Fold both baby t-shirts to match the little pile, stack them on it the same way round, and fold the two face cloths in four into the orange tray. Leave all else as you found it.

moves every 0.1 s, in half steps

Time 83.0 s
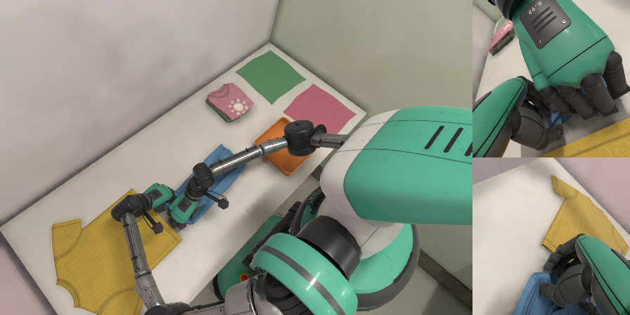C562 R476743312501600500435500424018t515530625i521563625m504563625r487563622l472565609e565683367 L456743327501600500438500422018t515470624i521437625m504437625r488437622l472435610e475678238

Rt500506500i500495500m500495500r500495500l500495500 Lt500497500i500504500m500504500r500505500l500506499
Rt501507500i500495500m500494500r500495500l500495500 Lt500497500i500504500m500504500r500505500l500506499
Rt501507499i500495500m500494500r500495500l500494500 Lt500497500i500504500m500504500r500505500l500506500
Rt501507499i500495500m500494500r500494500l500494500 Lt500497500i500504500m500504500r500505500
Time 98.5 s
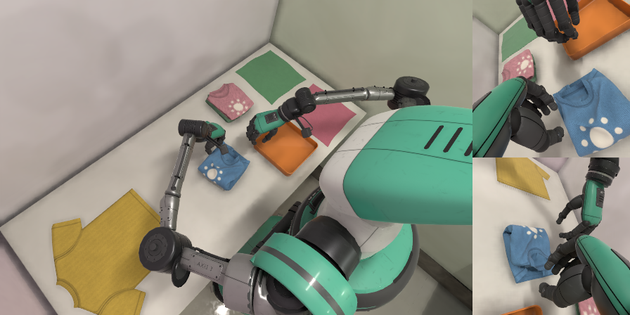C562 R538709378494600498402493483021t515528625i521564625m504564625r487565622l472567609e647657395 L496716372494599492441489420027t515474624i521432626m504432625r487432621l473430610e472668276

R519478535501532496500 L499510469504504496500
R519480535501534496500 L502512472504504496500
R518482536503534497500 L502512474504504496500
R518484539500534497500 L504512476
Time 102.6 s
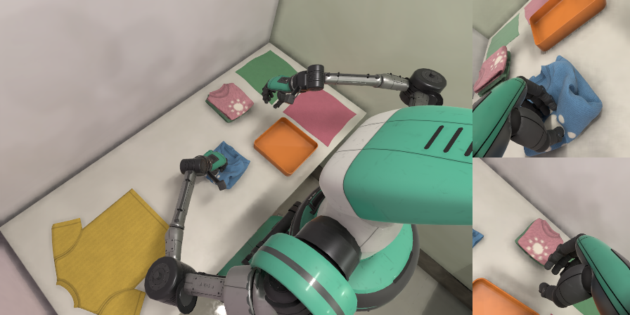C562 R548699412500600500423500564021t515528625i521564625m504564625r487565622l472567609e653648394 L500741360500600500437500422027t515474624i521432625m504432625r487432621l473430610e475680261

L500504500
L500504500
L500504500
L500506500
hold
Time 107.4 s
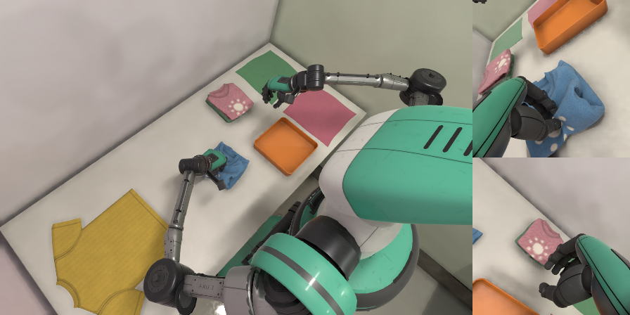C562 R548699412500600500423500564021t515528625i521564625m504564625r487565622l472567609e653648394 L500738360502600502438503422000t515461625i521444626m505448626r488452622l473450609e474680260

L501446501507500496500
L503440503507500493500
L503438506507496493500
L502440507508492494500
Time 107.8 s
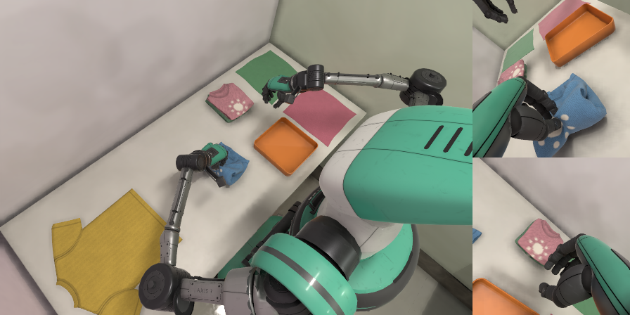C562 R548699412500600500423500564021t515528625i521564625m504564625r487565622l472567609e653648393 L501726361505600508439509421000t515460625i521444626m505448626r488452622l473450609e473677258

L502438510510486493500
L503434511510480493500
L503434514510478493500
L503434517510478496500
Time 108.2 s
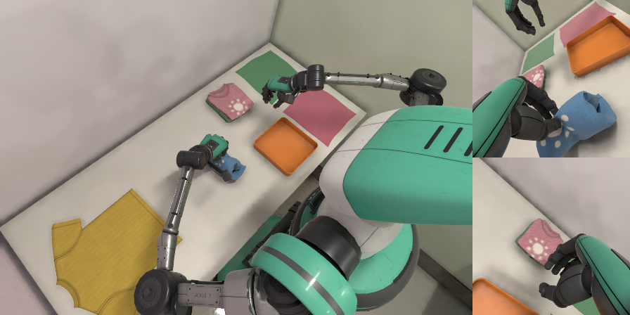C562 R548699412500600500423500564021t515528625i521564625m504564625r487565622l472567609e653648393 L501712364508598516451518415000t515460625i521444626m505448626r488452622l473450609e471675255

L503438520510478496500
L503444520511478494500e493488499
L503454520511478494500m500507497
L503462520510478496500
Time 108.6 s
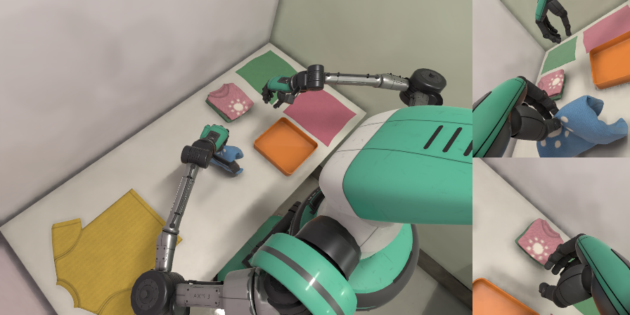C562 R548699412500600500423500564021t515528625i521564625m504564625r487565622l472567609e653648394 L502702368508597524465526410000t515460625i521444626m504447626r488452622l473450609e470673254

L502466521508476497500
L503472523507474498500
L500474525506472500500
L500476525506472500500
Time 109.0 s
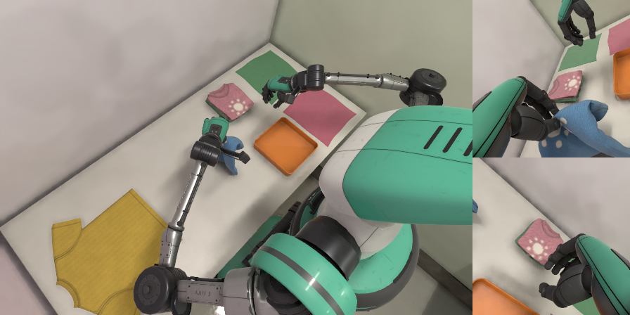C562 R548699412500600500423500564021t515528625i521564625m504564625r487565622l472567609e653648394 L502696374504595530483530406000t514460625i521444626m504447626r488452622l473450609e471674257

L499476527506472500500
L499478527506472500500
L499478530506472500500
L499482530506472503500
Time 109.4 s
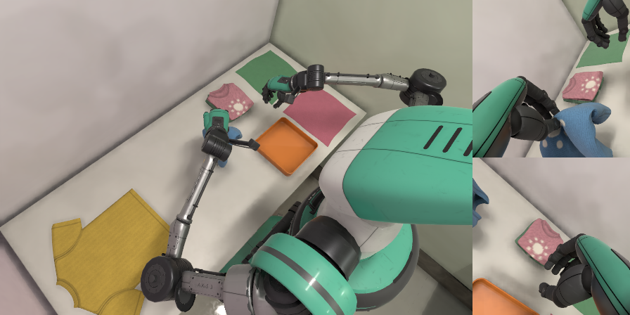C562 R548699412500600500423500564021t515528625i521564625m504564625r487565622l472567609e653648394 L501691380498594534502534406000t514460625i521444626m504447626r488452622l473450609e473677263

L498484531506472503500
L496486530507472501500
L496488530506474500500
L495490531506474500500
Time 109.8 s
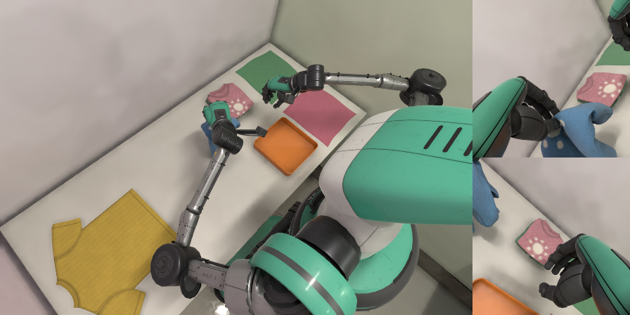C562 R548699412500600500423500564021t515528625i521564625m504564625r487565622l472567609e653648394 L500689386491593537520538409000t514460625i521444626m504447626r488452622l473450609e477680270

L495492531506472500500
L495496531506472503500
L495498531504472504500
L494498533503472503500
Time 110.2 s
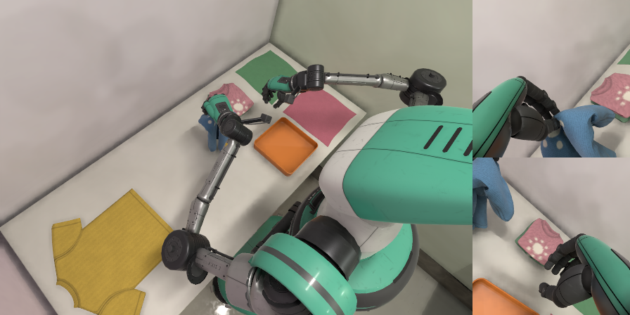C562 R548699412500600500423500564021t515528625i521564625m504564625r487565622l472567609e653648394 L498688392483591537537541416000t514460625i521444625m504447626r488452622l473450609e482683279

L492498534501472501500e525496546
L491500533503472503500e525494546
L489500534503472503500
L489500534503472503500
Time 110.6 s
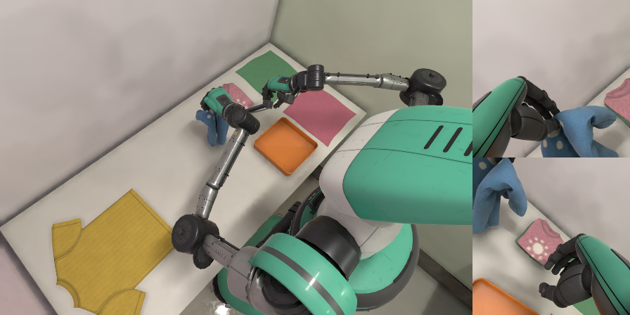C562 R548699412500600500423500564021t515528625i521564625m504564625r487565622l472567609e653648394 L495688399475591534552542426000t513460625i521444625m504447626r488452622l473450609e487682288

L488498533501474501500
L489500528501476501500
L492498523501482501500
L495498517503486503500
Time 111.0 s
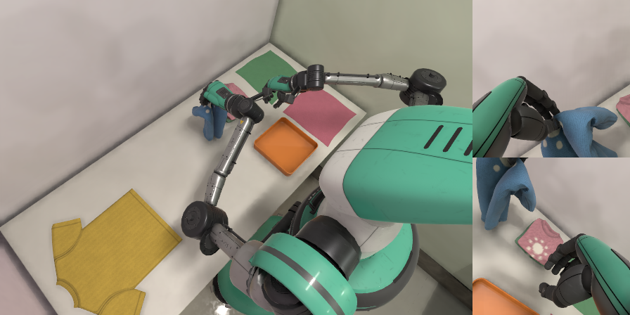C562 R548699412500600500423500564021t515528625i521564625m504564625r487565622l472567609e653648394 L493688405469590531562543435000t513460625i521445625m504446626r488452622l473450609e492681297

L496498510501492501500
hold
hold
hold
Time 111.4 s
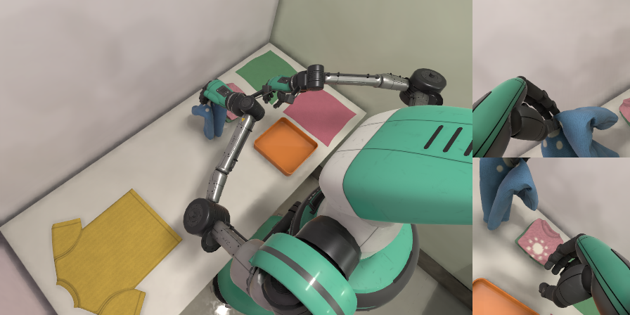C562 R548699412500600500423500564021t515528625i521564625m504564625r487565622l472567609e653648394 L492688405468590530564544437000t513460625i521445625m504446626r488452622l473450609e494680298

hold
hold
hold
hold
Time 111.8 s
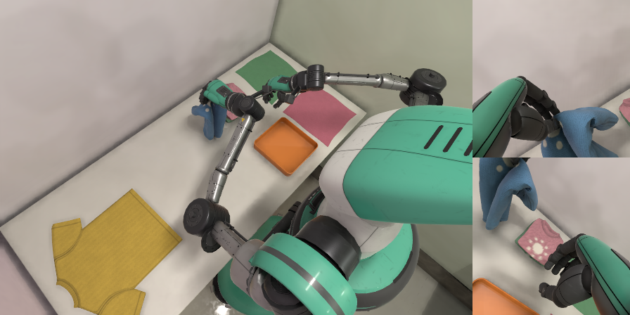C562 R548699412500600500423500564021t515528625i521564625m504564625r487565622l472567609e653648394 L492688405468590530564544436000t513460625i521445625m504446626r488452622l473450609e494680298

hold
hold
hold
hold
hold
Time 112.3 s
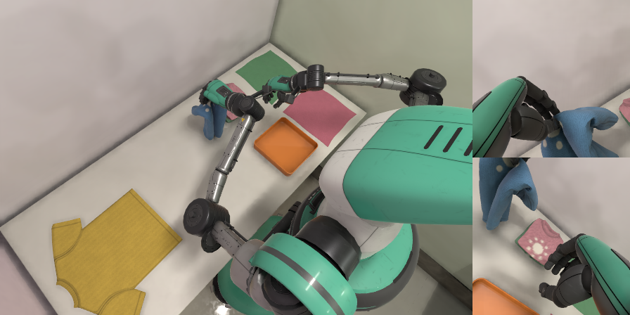C562 R548699412500600500423500564021t515528625i521564625m504564625r487565622l472567609e653648394 L492688405468590530564544436000t513460625i521445625m504446626r488452622l473450609e494680298

hold
hold
L503496491
L507492481
L511490472
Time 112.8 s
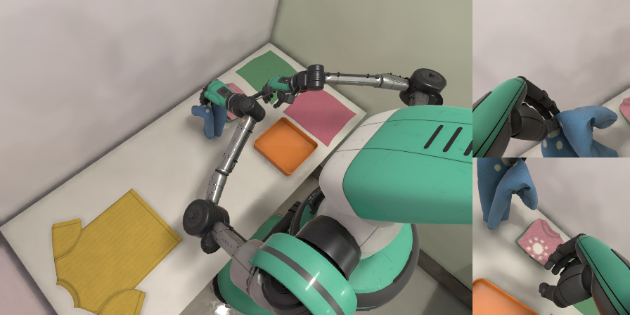C562 R548699412500600500423500564021t515528625i521564625m504564625r487565622l472567609e653648394 L493687404468590530564544437000t513460625i521445625m504446626r488452622l473450609e493681297

L515488464
L518486459
L519484454e488506480
L523486453e488506480
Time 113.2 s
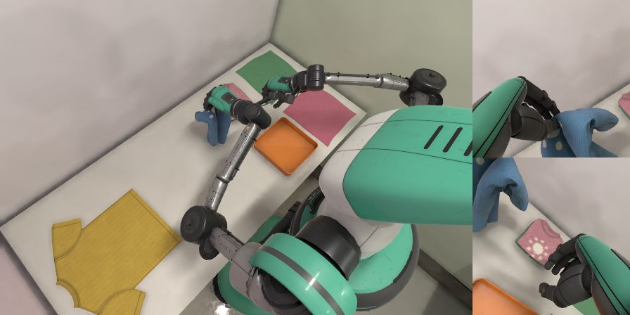C562 R548699412500600500423500564021t515528625i521564625m504564625r487565622l472567609e653648393 L497685396468590531564544437000t513460625i521445625m504446626r488452622l473450609e492683293

L523488453501500499500e490508482
L523490453e494510483
L522490454
L525492454
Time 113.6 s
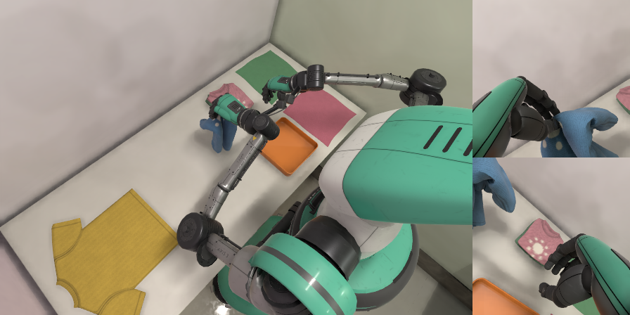C562 R548699412500600500423500564021t515528625i521564625m504564625r487565622l472567609e653648394 L502682386469590532564544437000t513460625i521445625m504446626r488452622l473450609e490684289

L525496454
L527498454
L530500451
L533500448
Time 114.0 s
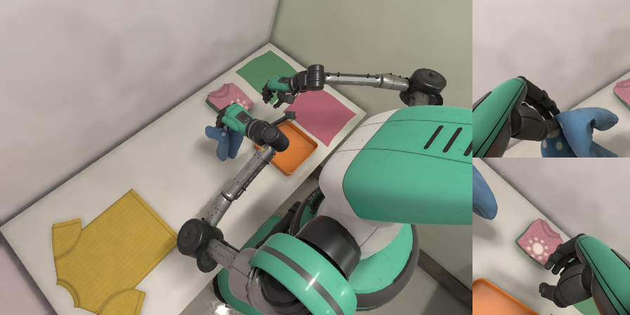C562 R548699412500600500423500564021t515528625i521564625m504564625r487565622l472567609e653648394 L507682377469590532564545437000t513460625i521445625m504446626r488452622l473450609e490687286

L536500446e501508487
L537500444e501506490
L539500443e504508490
L536502446e507510493
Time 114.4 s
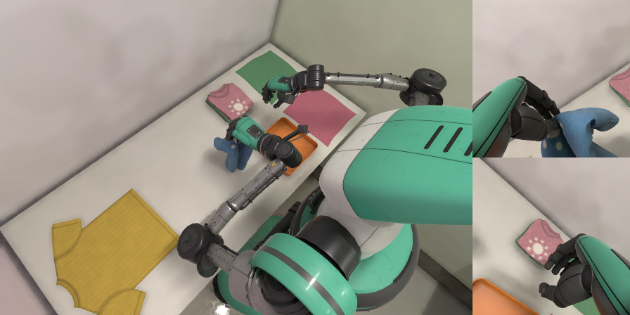C562 R548699412500600500423500564021t515528625i521564625m504564625r487565622l472567609e653648394 L515682366469590532564545437000t513460625i521445625m504446626r488452622l473450609e491689283

L533502451
L528504460e518518493
R500498500 L525504468e532532487
L517506480e529528487
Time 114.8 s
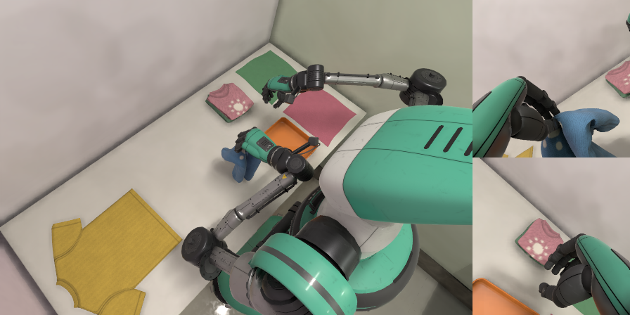C562 R548699412500600500423500564021t515528625i521564625m504564625r487565622l472567609e653648394 L521683358469590532564544437000t513460625i521445625m504446626r488452622l473450609e494693281

L506510491e515518487
L493524504e511518477
L486540514e514524466
L481550520
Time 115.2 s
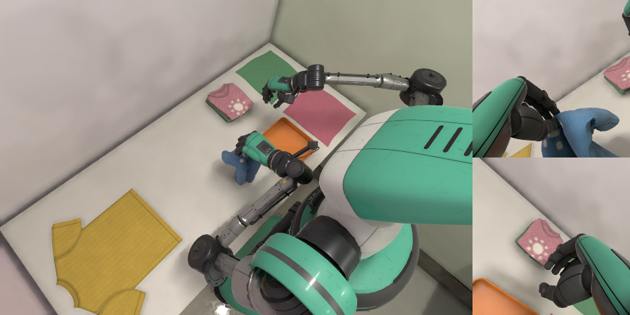C562 R548699412500600500423500564021t515528625i521564625m504564625r487565622l472567609e653648394 L521688358469590531564544437000t513460625i521445625m504446626r488452622l473450609e498698276

L479552522
L478548523
L476542524
L475536526
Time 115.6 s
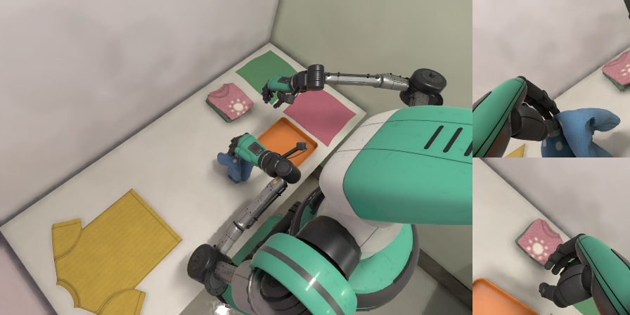C562 R548699412500600500423500564021t515528625i521564625m504564625r487565622l472567609e653648394 L516698362468590531564544437000t513460625i521445625m504446626r488452622l473450609e497699271

L474534527
L474534527
L472534529
L472534529
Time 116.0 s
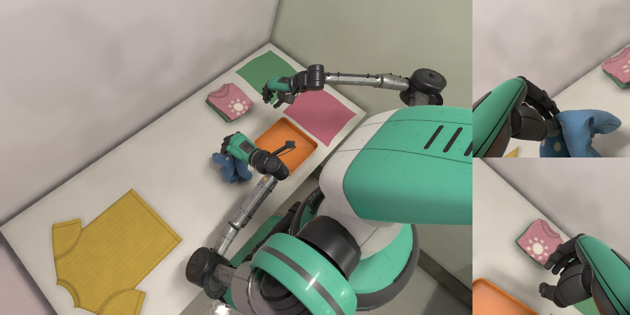C562 R548699412500600500423500564021t515528625i521564625m504564625r487565622l472567609e653648394 L511705368469590531564544437000t513460625i521445625m504446626r488452622l473450609e496699269

L471532530e492494500
L471532527e492492503
L471530527
L472532529
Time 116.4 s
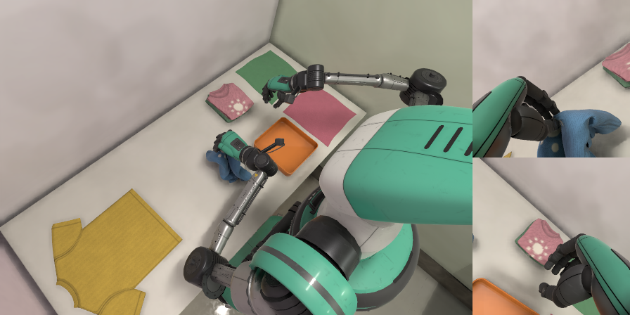C562 R548699412500600500423500564021t515528625i521564625m504564625r487565622l472567609e653648393 L504712374469590531564544437000t513460625i521445625m504446626r488452622l473450609e495698270

L471530530
L474526527
L476522524
L481518520
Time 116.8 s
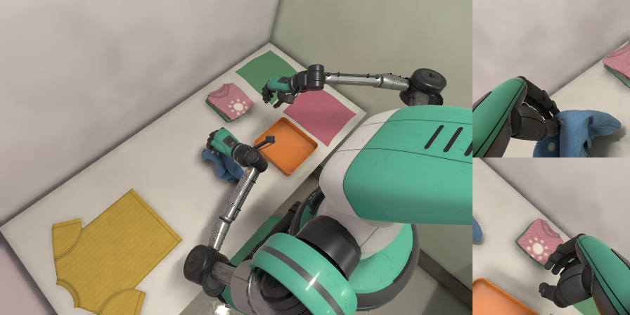C562 R548699412500600500423500564021t515528625i521564625m504564625r487565622l472567609e653648393 L499717380469590531564544437000t513460625i521445625m504446626r488452622l473450609e495697271

L485514516
L492508509
hold
hold
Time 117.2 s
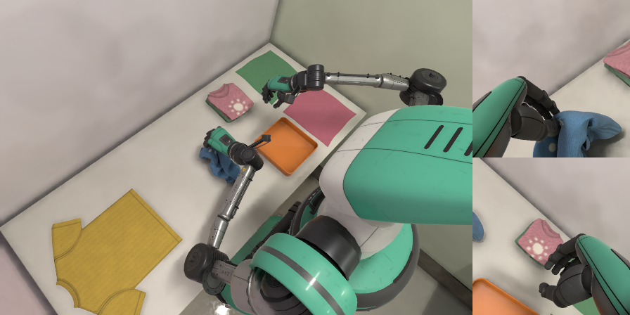C562 R548699412500600500423500564021t515528625i521564625m504564625r487565622l472567609e653648393 L497719382469590531564544437000t513460625i521445625m504446626r488452622l473450609e495697272

hold
hold
L494496503
L489492506
L482490510
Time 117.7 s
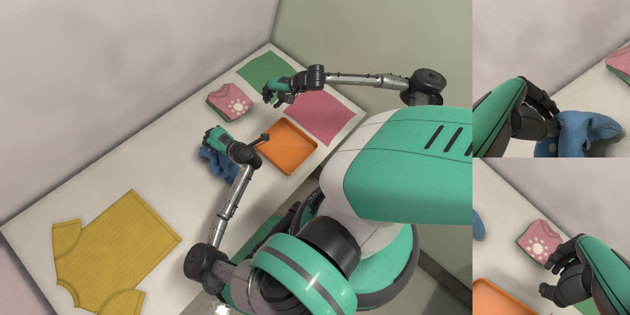C562 R548699412500600500423500564021t515528625i521564625m504564625r487565622l472567609e653648393 L495719382469590531564544437000t513460625i521445625m504446626r488452622l473450609e495697272

L479488513501500501500e489490509
L473488516503500503500e487488510
L469488518e489488509
L468494519503498503500e492490509
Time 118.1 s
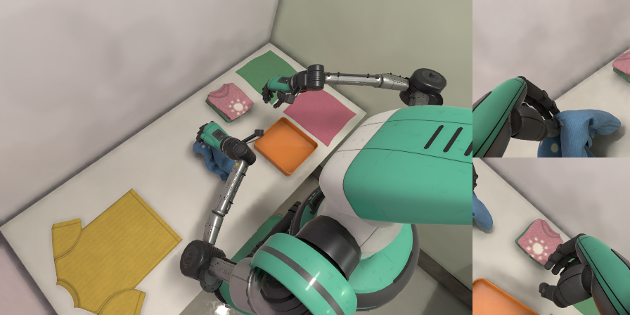C562 R548699412500600500423500564021t515528625i521564625m504564625r487565622l472567609e653648393 L489717386467589532563546437000t513460625i521445625m504446626r488452622l473450609e492695274

L468496522
L464500523503500503500
L462500525
L464500523503500503500
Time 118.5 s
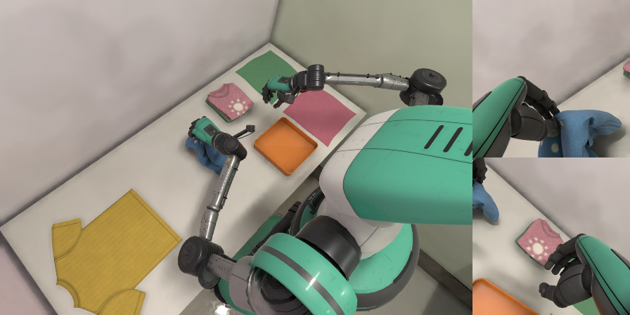C562 R548699412500600500423500564021t515528625i521564625m504564625r487565622l472567609e653648393 L482717391466588533563548438000t513460625i521445625m504446626r488452622l473450609e491693276

L469502520
L480508512
L493514504501500499500
L503524497499500496500
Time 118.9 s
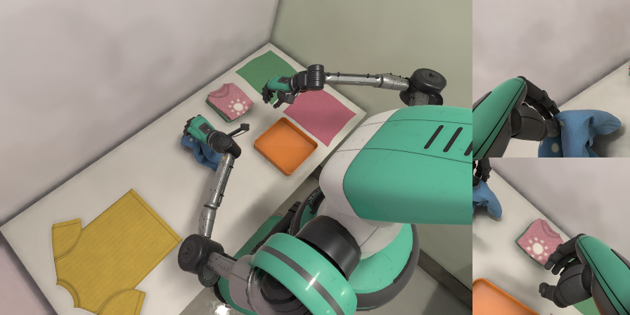C562 R548699412500600500423500564021t515528625i521564625m504564625r487565622l472567609e653648393 L478719393466588534563548439000t513460625i521445625m504446626r488452622l473450609e491692277

L506534494496500496500
L510534490493500493500
L512530487490500490500
L515526484488500489500
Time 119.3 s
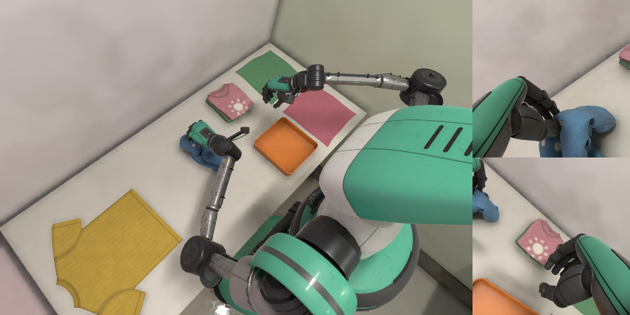C562 R548699412500600500423500564021t515528625i521564625m504564625r487565622l472567609e653648393 L481726390471591529565541436000t513460625i521445625m504446626r488452622l473450609e492694277

L518524481487500488500e497500497
L521524478487500488500
L519522477487500488500
L521522478487500488500
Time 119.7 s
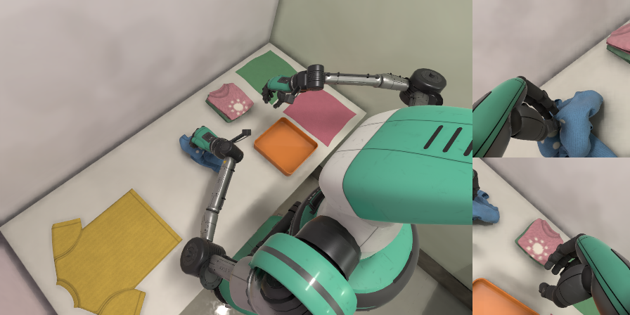C562 R548699412500600500423500564021t515528625i521564625m504564625r487565622l472567609e653648394 L485731386479596521568530433000t513460625i521445625m504446626r488452622l473450609e492694276

L519522480487500488500
L519522480486500486500
L518522481486500486500
L517520483486500486500
